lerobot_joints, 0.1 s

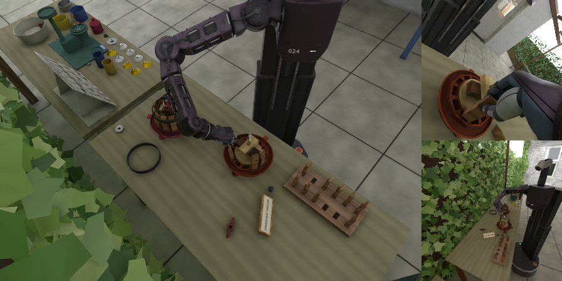R joints 42 73 -74 98 127 -61 -114, 335 -247 170, 7 22 -97, -36 92 18, 4, tips 13 31 104, 20 48 105, 5 47 105, -9 36 47, -18 35 42. Torso joints 808. Base. Camera 916 -205 1082, -54 -10 -83, -9 99 -7
{"j1.pos": 42.4, "j2.pos": 73.0, "j3.pos": -74.3, "j4.pos": 97.9, "j5.pos": 126.5, "j6.pos": -61.0, "j7.pos": -113.7, "grip.pos": 5, "thumb_x.pos": 12.7, "thumb_y.pos": 31.2, "thumb_z.pos": 104.2, "index_x.pos": 19.7, "index_y.pos": 47.6, "index_z.pos": 105.3, "middle_x.pos": 5.1, "middle_y.pos": 47.2, "middle_z.pos": 104.8, "ring_x.pos": -8.5, "ring_y.pos": 35.6, "ring_z.pos": 46.6, "little_x.pos": -18.3, "little_y.pos": 35.5, "little_z.pos": 42.5, "t1.pos": 807.7, "forward.pos": 0.0, "left.pos": 0.0, "turn_left.pos": 0.0}

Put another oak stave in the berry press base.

{"j1.pos": 42.7, "j2.pos": 72.1, "j3.pos": -74.4, "j4.pos": 96.9, "j5.pos": 126.4, "j6.pos": -62.1, "j7.pos": -113.5, "grip.pos": 0, "thumb_x.pos": 13.8, "thumb_y.pos": 45.4, "thumb_z.pos": 99.0, "index_x.pos": 18.1, "index_y.pos": 40.7, "index_z.pos": 102.7, "middle_x.pos": 4.6, "middle_y.pos": 39.5, "middle_z.pos": 101.1, "ring_x.pos": -8.6, "ring_y.pos": 35.8, "ring_z.pos": 46.3, "little_x.pos": -17.9, "little_y.pos": 35.0, "little_z.pos": 42.9, "t1.pos": 807.7, "forward.pos": -0.1, "left.pos": 0.0, "turn_left.pos": 0.0}
